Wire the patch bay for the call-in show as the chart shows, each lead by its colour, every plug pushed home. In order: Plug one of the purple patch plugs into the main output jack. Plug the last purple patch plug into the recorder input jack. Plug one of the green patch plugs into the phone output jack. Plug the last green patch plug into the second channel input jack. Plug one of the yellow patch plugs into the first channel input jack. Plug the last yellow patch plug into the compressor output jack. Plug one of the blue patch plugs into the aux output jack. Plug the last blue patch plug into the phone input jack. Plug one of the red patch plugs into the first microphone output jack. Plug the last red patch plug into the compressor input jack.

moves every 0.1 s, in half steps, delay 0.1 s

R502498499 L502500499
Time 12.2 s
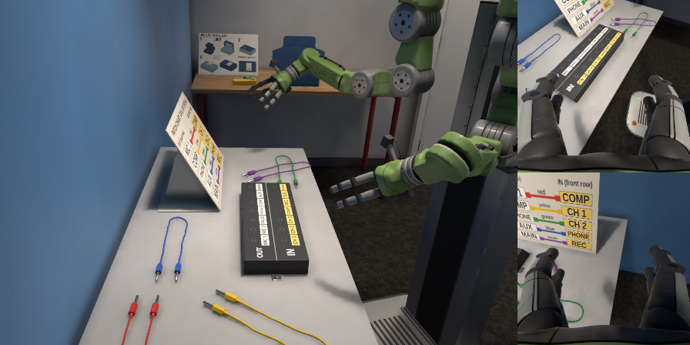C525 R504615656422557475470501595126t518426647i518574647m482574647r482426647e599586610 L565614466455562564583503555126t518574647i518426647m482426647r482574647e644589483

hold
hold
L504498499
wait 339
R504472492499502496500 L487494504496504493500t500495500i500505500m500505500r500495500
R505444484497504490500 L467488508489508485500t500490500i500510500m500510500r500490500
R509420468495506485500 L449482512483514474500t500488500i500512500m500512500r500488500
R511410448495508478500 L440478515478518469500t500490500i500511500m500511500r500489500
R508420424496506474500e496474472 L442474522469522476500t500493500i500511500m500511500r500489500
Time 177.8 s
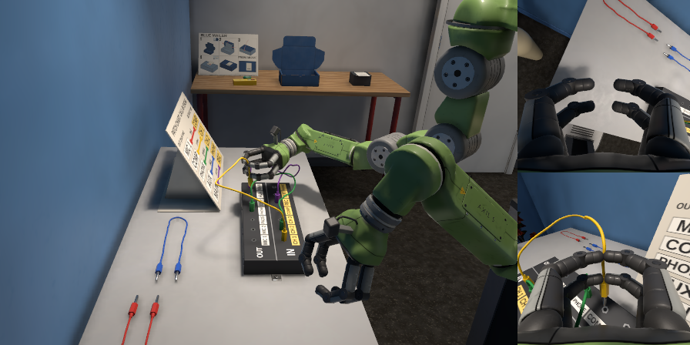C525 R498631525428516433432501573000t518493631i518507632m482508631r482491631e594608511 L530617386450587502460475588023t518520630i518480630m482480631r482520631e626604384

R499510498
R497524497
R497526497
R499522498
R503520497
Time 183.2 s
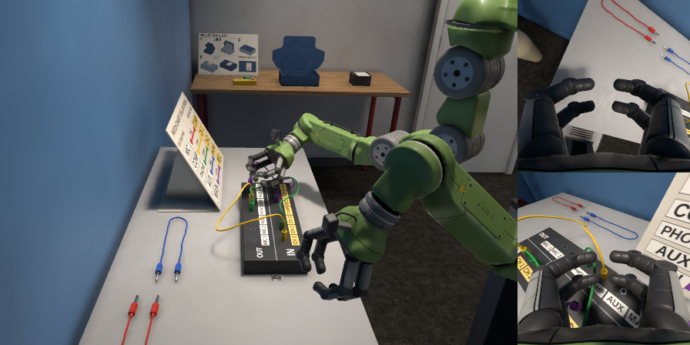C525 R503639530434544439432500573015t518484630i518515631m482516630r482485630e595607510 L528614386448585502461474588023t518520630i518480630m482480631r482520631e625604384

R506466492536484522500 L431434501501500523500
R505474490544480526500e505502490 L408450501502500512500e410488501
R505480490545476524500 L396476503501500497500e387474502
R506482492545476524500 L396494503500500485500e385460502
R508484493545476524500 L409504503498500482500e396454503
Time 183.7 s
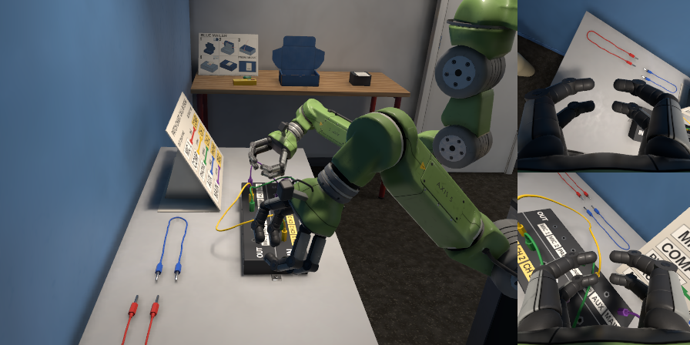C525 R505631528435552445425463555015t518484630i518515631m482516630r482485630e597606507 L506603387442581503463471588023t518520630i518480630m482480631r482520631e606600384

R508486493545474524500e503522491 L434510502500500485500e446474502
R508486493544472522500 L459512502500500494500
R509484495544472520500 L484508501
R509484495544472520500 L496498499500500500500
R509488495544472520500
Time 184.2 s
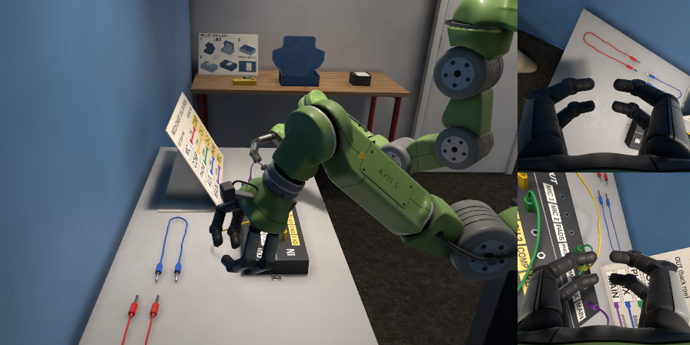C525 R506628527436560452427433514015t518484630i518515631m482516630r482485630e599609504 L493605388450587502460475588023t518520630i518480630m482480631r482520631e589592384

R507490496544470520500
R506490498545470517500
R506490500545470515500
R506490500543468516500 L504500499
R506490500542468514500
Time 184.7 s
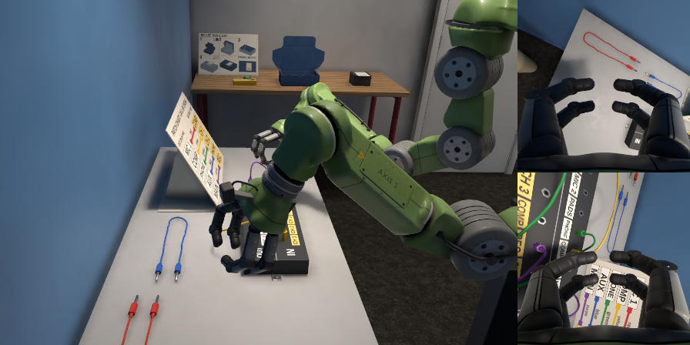C525 R508626527437568461442426466015t518484630i518515631m482516630r482485630e599611502 L492605388450587502460475588023t518520630i518480630m482480631r482520631e589592384

R506488500544468514500
R507490502544466514500
R505490503542466512500
R504488505543466510500
R504488505543464510500
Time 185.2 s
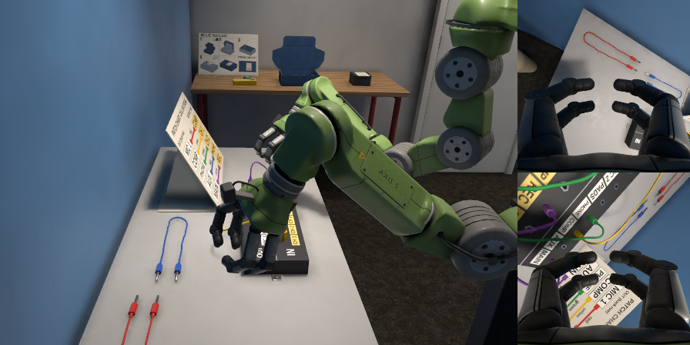C525 R509624528439574470467443425015t518484630i518515631m482516630r482485630e599612501 L493605388450587502460475588023t518520630i518480630m482480631r482520631e589592384

R506488505543464510500
R506486505542464508500
R504484505542464508500
R502484506542462506500
R502486506541462504500
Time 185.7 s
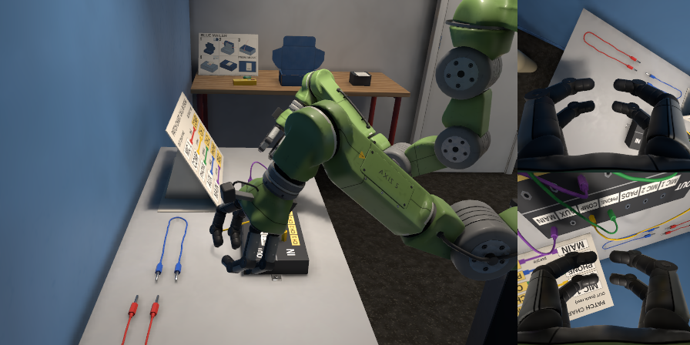C525 R509621531442579480500476403015t518484630i518515631m482516630r482485630e597612501 L493605388450587502460475588023t518520630i518480630m482480631r482520631e589592384

R502484506541462504500
R502482506541462504500
R502480506540462502500
R501482504540462500500
R499480504540460500500
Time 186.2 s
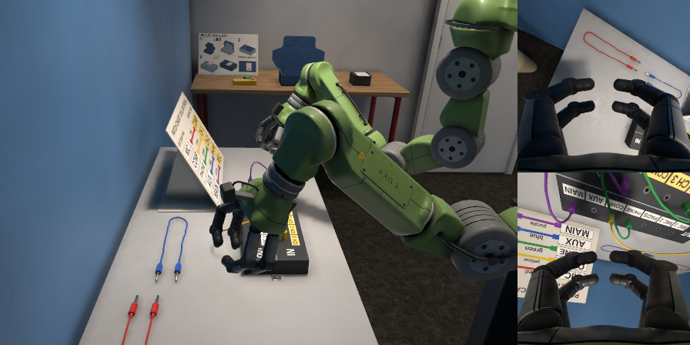C525 R509617533445583491535513407015t518484630i518515631m482516630r482485630e594612502 L493605388450587502460475588023t518520630i518480630m482480631r482520631e589592384

R499478504539460498500
R499478504539460498500
R499476503539460496500
R498476501538460494500
R498474501538460494500
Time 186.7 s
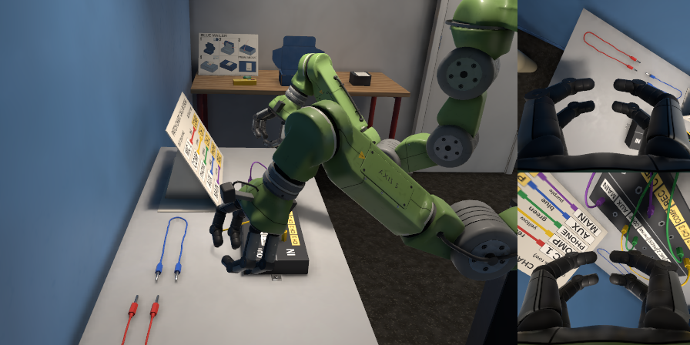C525 R509613534448585500563539433015t518484630i518515631m482516630r482485630e589611502 L493605388450587502460475588023t518520630i518480630m482480631r482520631e589592384

R499476498538460494500
R499474498537460493500
R498474494537458491500e486484494
R499474490537458491500e492482488 Le494506500
R502482485533462492500e497488484
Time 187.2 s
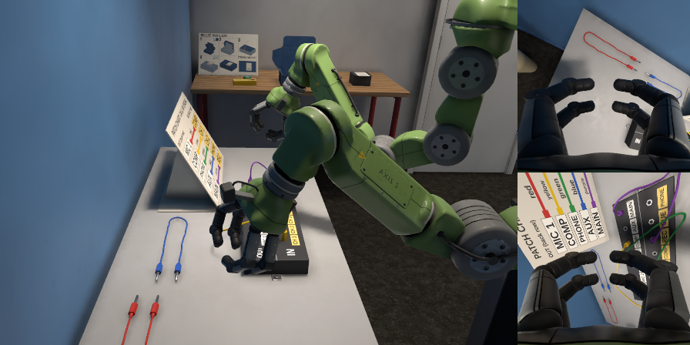C525 R508605534452587512585550483015t518484630i518515631m482516630r482485630e584608502 L493605388450587502460475588023t518520630i518480630m482480631r482520631e590592384

R505494484529468491500e503496482
R507504483521478493500e505506484
R508510485511486496500e505512488
R505510490e502510493
Re499502498
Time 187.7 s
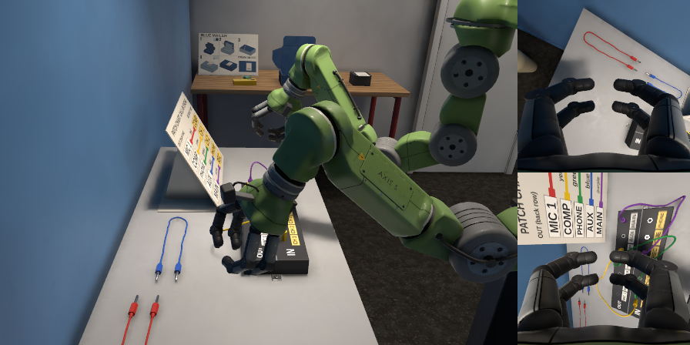C525 R509606531453587518588545512015t518484630i518515631m482516630r482485630e585608498 L493605388450587502460475588023t518520630i518480630m482480631r482520631e589593384

R502498499500500500500
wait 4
L503498497
hold
hold
hold
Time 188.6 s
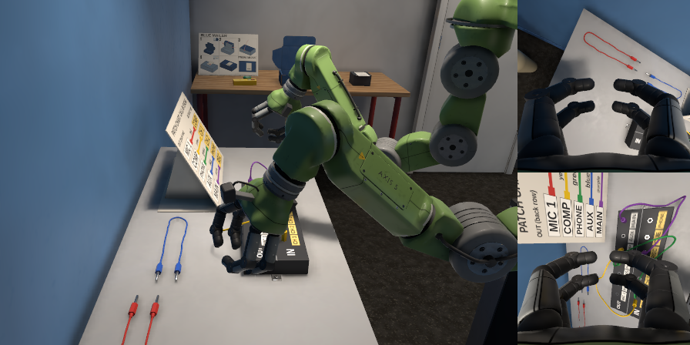C525 R509606531453587518589545512015t518484630i518515631m482516630r482485630e586608498 L493605387450587502460475588023t518520630i518480630m482480631r482520631e589593384

B502498500
B507491500
B515480500
B523469499
B529460499
B534453499
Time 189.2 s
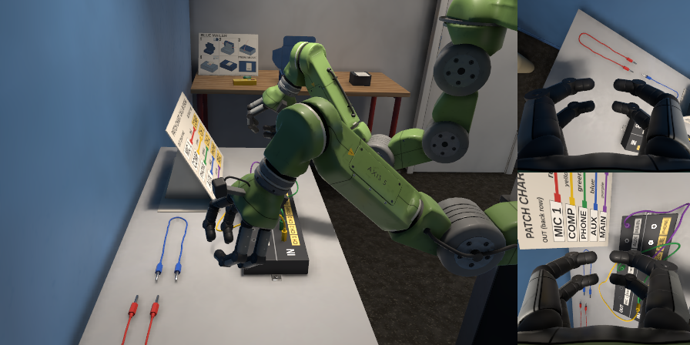C525 R504605536453586519588545512015t518484630i518515631m482516630r482485630e579608505 L488605393450586503460474588023t518520630i518480630m482480631r482520631e583593391

B537449499
B538448499
B537450499
L507498496 B535453499
B530458499
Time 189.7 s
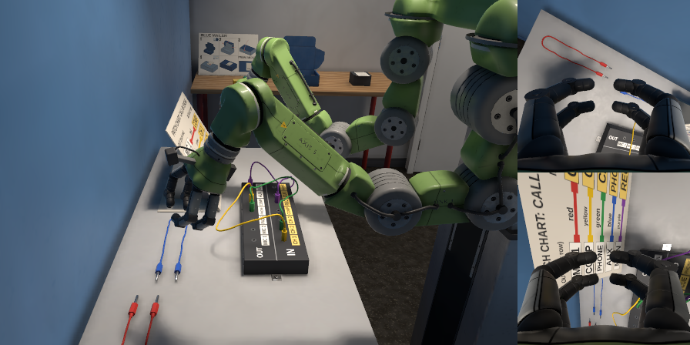C525 R482606564454587518589545511015t518484630i518515631m482516630r482485630e559608530 L466605421450587502460475588023t518520630i518480630m482480631r482520631e562593417

B525466499
B518475499
B510486499
hold
hold
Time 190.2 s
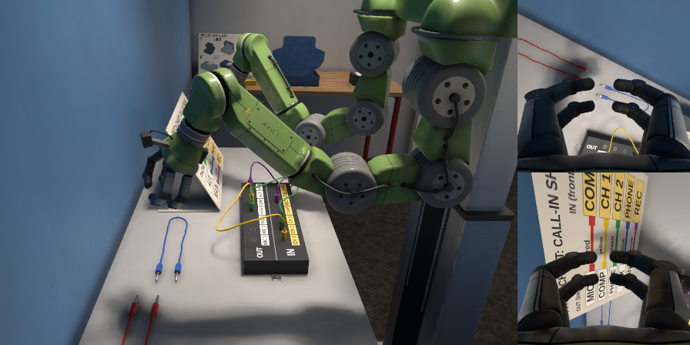C525 R469607580454587518589545511015t518484630i518515631m482516630r482485630e547608546 L453606437450587502461475589023t518520630i518480630m482480631r482520631e550593432

hold
hold
hold
hold
hold
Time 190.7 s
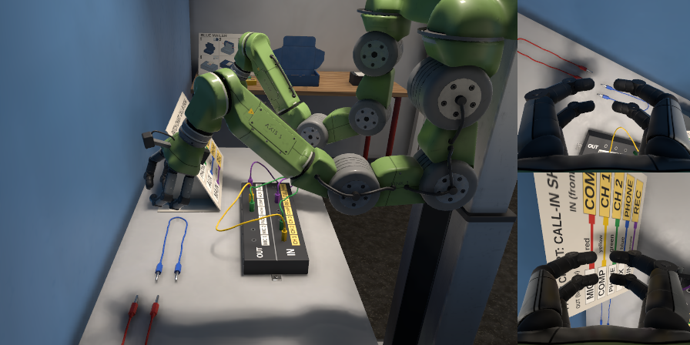C525 R471606579454587519589545511015t518484630i518515631m482516630r482485630e547608546 L454605436450587503461474588023t518520630i518480630m482480631r482520631e550593432

hold
hold
hold
R499504475 L508482485499500503500
R495510451498500501500 L513464469495498506500
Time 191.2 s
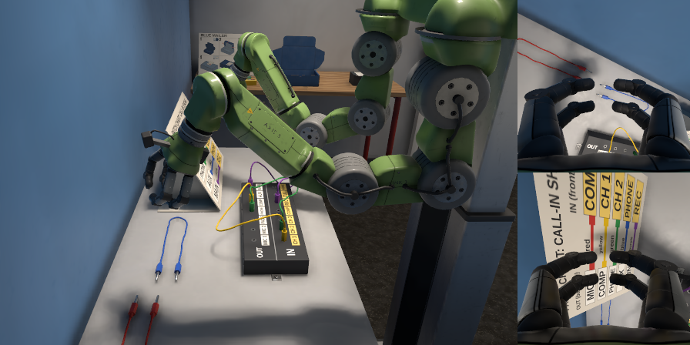C525 R471606579454587519589545511015t518484630i518515631m482516630r482485630e547608546 L453605436450587503461475588023t518520630i518480630m482480631r482520631e550593432

R491514423494498500500 L524452442491498511500
R490516407491498499500 L533450423487496512500
R491518398492498496500 L537458411485496513500
R491520396492498494500 L537470405485496511500
R487522397490498488500 L539484402485496507500e518514478
